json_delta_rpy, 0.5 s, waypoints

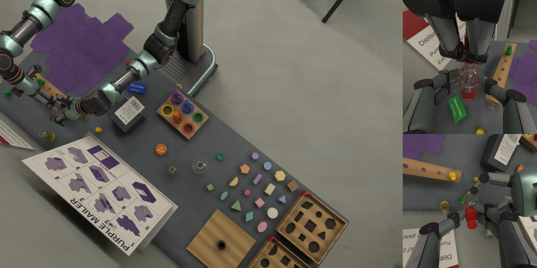R 692 14 273, 13 35 -93, -28 91 30, 12, tips 0 -14 144, 12 13 146, -12 16 145. L 696 43 221, 53 -66 -54, -85 -44 -29, 30, tips 0 23 144, 12 -25 146, -12 -24 146. Base. Camera 564 644 1303, -13 -10 -99, -62 78 0

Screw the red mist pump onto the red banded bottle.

{"right": {"position": {"x": 2.9, "y": 2.5, "z": -4.9}, "rotation": {"roll": -7.8, "pitch": -10.4, "yaw": 34.5}, "grip": 0.00, "thumb": {"thumb_x": 0.0, "thumb_y": 25.2, "thumb_z": -13.2}, "index": {"index_x": 0.0, "index_y": -21.6, "index_z": -10.0}, "middle": {"middle_x": 0.0, "middle_y": -25.6, "middle_z": -12.7}}, "left": {"position": {"x": 0.2, "y": -0.5, "z": 1.5}, "rotation": {"roll": -0.1, "pitch": -0.1, "yaw": 0.0}, "grip": 0.12, "thumb": {"thumb_x": 0.0, "thumb_y": -28.5, "thumb_z": -13.2}, "index": {"index_x": 0.0, "index_y": 24.0, "index_z": -9.0}, "middle": {"middle_x": 0.0, "middle_y": 24.1, "middle_z": -9.1}}, "base": {"forward": -0.1, "left": -0.1, "turn_left": 0.0}}
